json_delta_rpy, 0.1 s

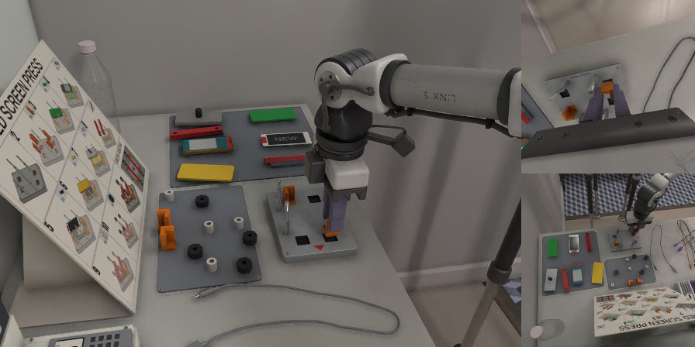R 565 144 804, 0 0 -100, -25 97 0, 18. Base. Camera 619 706 1268, 8 -82 -57, -100 -10 0

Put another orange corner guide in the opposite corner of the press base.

{"arm": {"position": {"x": 0.0, "y": 0.0, "z": -3.9}, "grip": 0.10}}
